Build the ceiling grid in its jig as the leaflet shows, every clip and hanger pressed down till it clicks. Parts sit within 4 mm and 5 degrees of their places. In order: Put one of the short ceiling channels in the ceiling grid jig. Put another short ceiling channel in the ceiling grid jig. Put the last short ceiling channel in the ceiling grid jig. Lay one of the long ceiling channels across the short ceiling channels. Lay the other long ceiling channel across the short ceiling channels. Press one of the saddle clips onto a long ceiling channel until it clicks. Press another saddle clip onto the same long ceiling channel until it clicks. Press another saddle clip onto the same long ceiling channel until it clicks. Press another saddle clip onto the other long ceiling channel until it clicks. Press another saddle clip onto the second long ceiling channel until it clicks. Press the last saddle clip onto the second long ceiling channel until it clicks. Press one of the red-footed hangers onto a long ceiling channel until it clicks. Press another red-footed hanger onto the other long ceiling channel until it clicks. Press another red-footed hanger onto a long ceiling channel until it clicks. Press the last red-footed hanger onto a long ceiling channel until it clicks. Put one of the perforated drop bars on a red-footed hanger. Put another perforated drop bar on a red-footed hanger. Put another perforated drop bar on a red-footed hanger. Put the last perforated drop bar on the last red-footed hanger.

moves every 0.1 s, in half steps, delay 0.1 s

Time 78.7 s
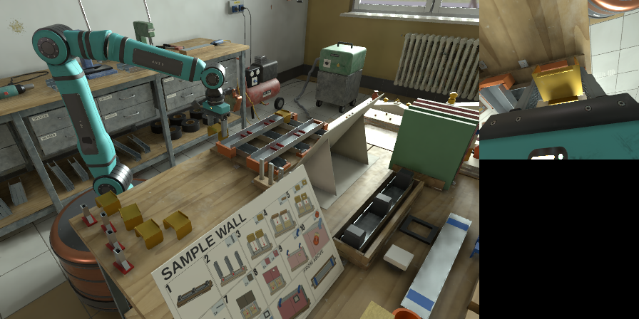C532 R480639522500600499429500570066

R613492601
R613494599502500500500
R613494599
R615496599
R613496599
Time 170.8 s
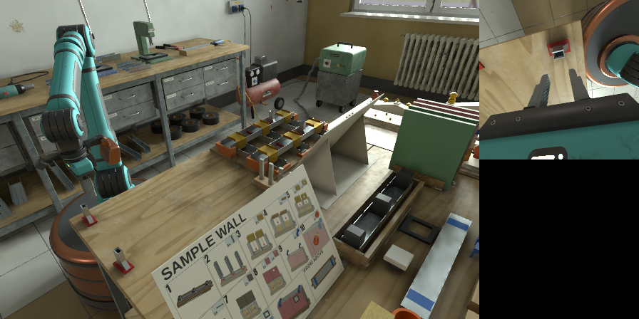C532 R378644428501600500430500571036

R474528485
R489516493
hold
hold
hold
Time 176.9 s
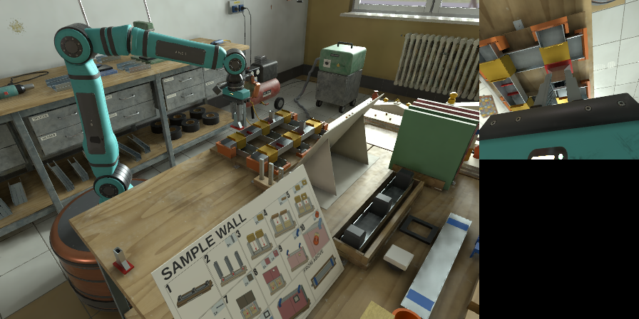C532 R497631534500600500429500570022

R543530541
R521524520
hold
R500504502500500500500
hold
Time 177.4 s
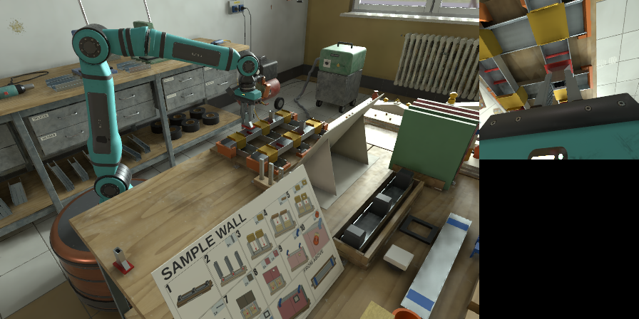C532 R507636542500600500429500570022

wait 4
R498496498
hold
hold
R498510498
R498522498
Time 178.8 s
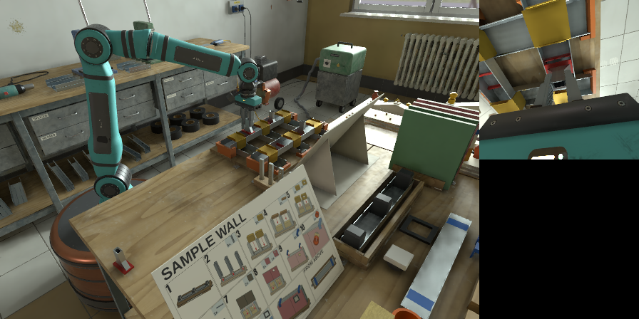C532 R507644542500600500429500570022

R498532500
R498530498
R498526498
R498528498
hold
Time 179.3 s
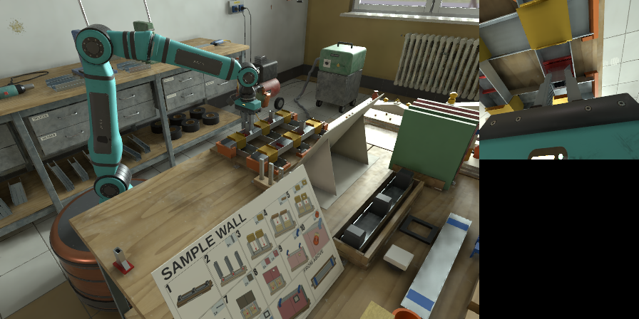C532 R507647542500600500429500570022

hold
hold
hold
R498514498
R496504499
R498498498
R496492499
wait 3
R496494499
R498496498500500500511
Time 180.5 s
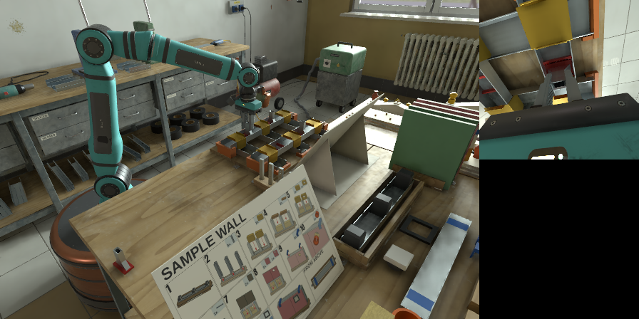C532 R507647542500600500429500570022

hold
hold
hold
R498494500
R498480500
R496460499
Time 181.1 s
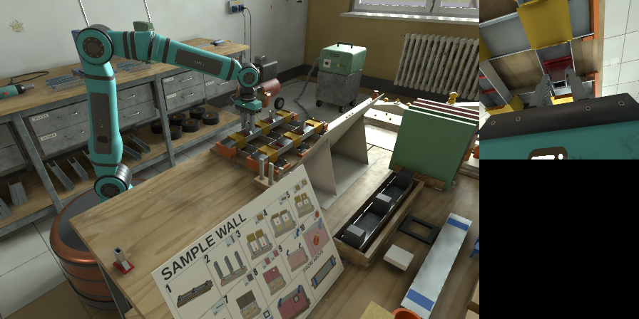C532 R507647542500600500429500570033

R495436495
R490418483500500500496
R475418457500504500500
R458428425500508500500
R441448394500514500500
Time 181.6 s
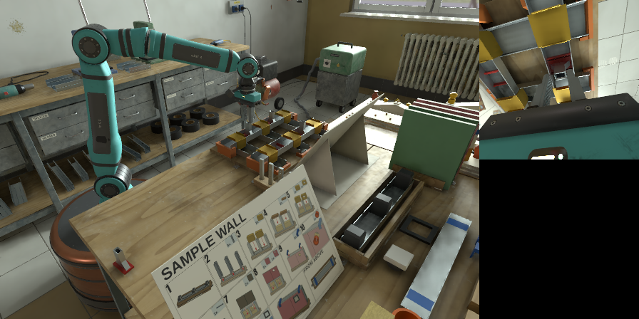C532 R505635539500600500429500570029

R430466376500520500500
R425480368500528500500
R423488364500534500500
R423494362500538500500
R422496360498538500500
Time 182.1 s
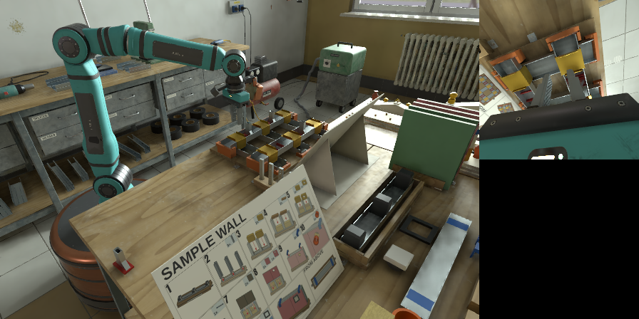C532 R492629516500600501441499581029

R422498360498538502500
R422498360498538502500
R423498362498540500500
R423498362498540500500
R423498362498540500500
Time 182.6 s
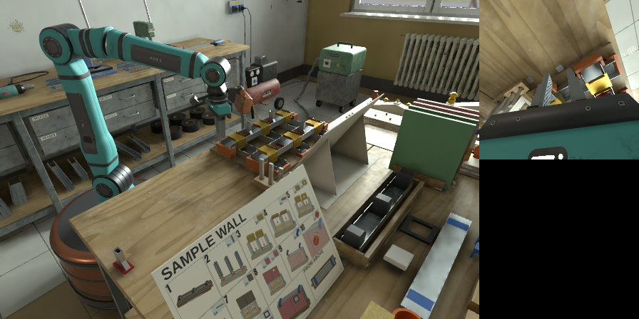C532 R477629489500600501464499593029

R425498362498540500500
R424498360498540500500
R424498360498540500500
R422500360498538502500
R423500362498538502500
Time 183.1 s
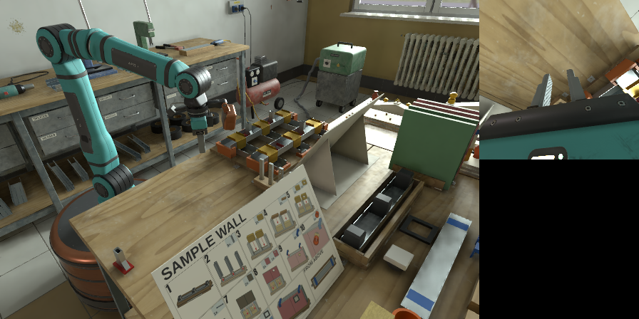C532 R463629463500600501490499599029

R423500362498538502500
R423500362496540500500
R422498360496540500500
R424498360498540500500
R424498360498540500500
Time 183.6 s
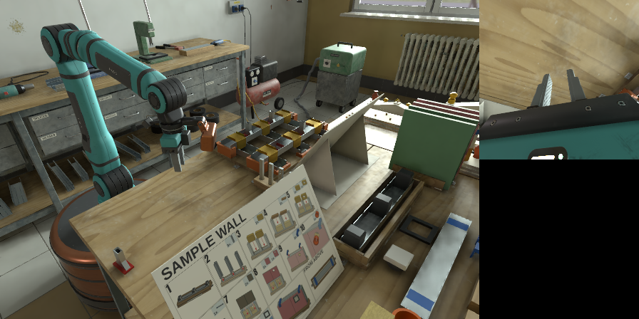C532 R449629439500600501513499599029

R424500360498538502500
R423500362498538502500
R423500362498538502500
R423504362498540500500
R425512362498538500500
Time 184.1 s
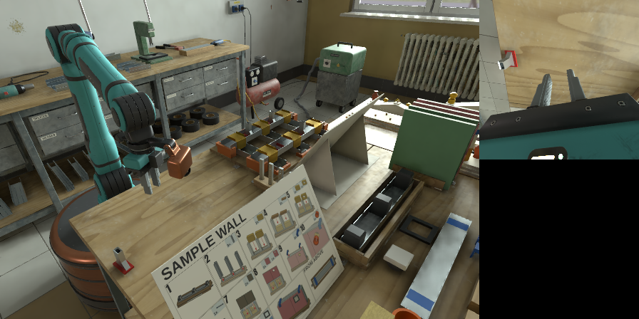C532 R433629410500600501541499591029

R427526366498534500500
R430542372498530502500
R440566393498522502500
R453584415498516502500
R471584447
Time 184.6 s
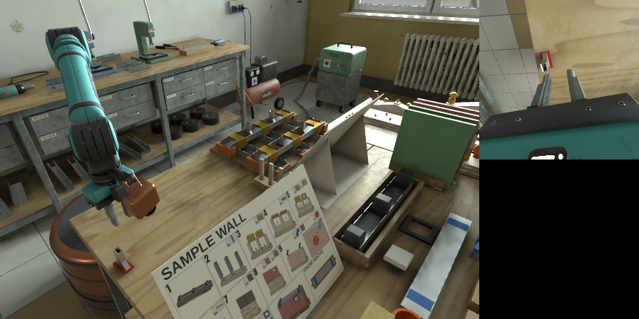C532 R420636386500600501559499581029

R484572472
R493546491
hold
hold
hold
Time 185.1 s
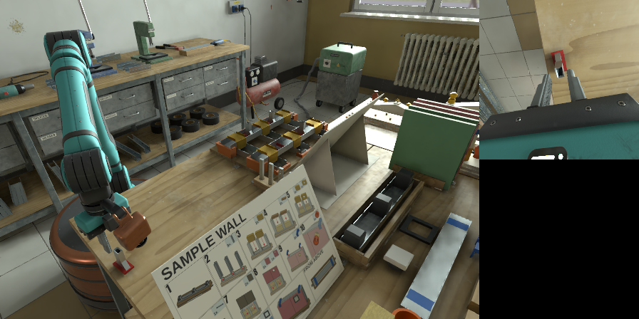C532 R417648380500600500561500579029

hold
hold
hold
R500498504
R501498506
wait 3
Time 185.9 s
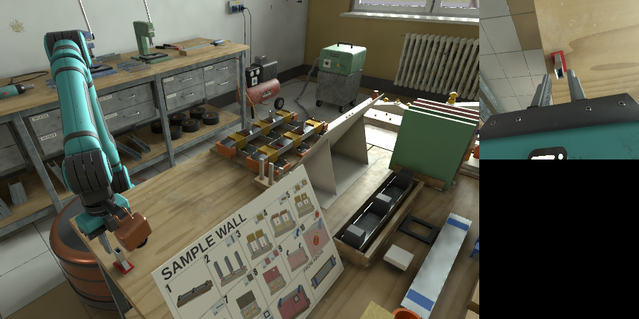C532 R417648381500600500561500579029

hold
R500506502
R500518502498502498500
R500536502
R500548502
R498548502
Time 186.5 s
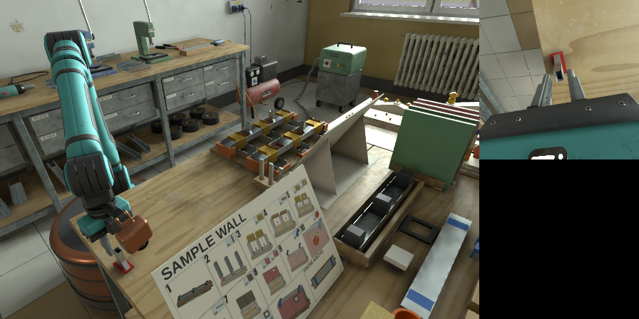C532 R417652381500600500561500579029

R498540502500500500500
R498524502
hold
hold
R500498502500500500471
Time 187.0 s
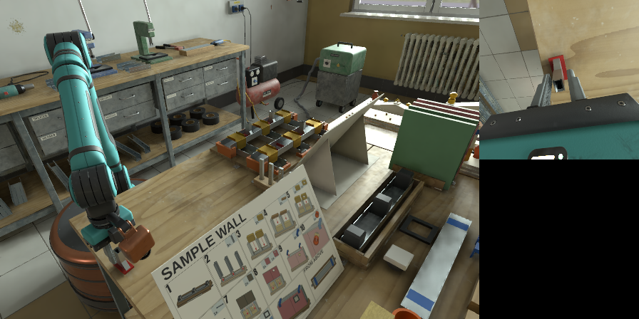C532 R417658381500600500561500579029

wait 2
R498498502
R498494502
R498480502
R500460504
R507428509
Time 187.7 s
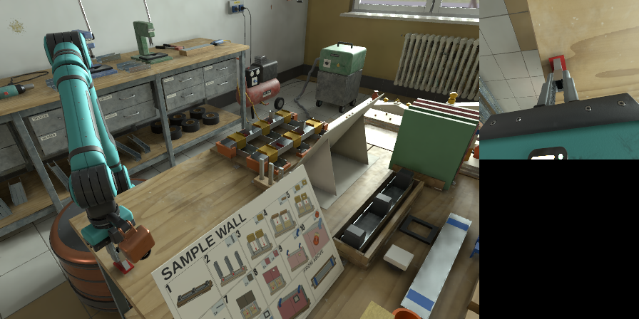C532 R417657381500600500561500579014

R517404520
R533390542
R554392564
R573410586500502500500
R587432600
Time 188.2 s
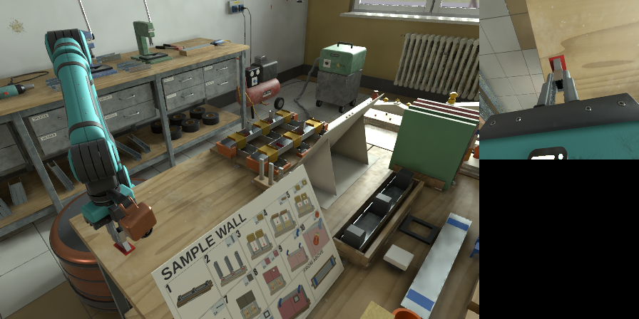C532 R423640387500600500561500579014

R594456609500504500500
R599474615
R601486616502504500500
R603492618
R604494620502504498500
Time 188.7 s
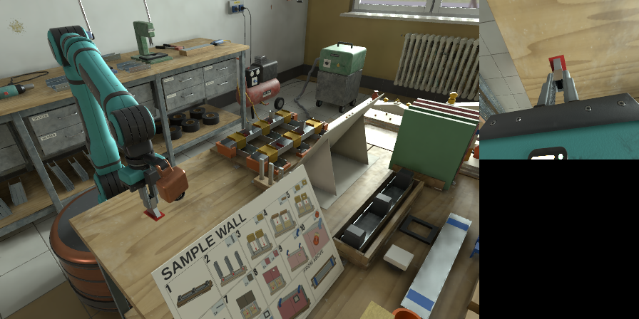C532 R442632407499600499563501578014

R604496620
R604498620
R603498618502504500500
R603498618
R601498618502504500500
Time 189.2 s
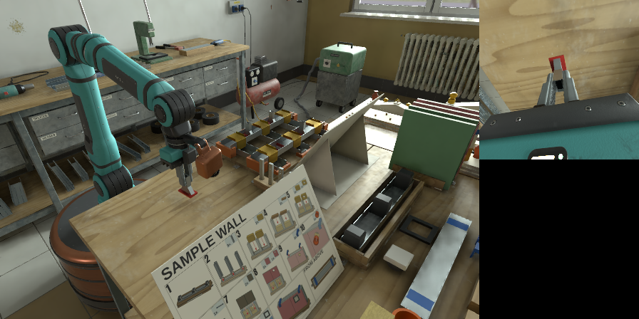C532 R462632430499600500565501576014

R603498618
R603498618500504498500
R603498618
R603498618
R603498618502502500500
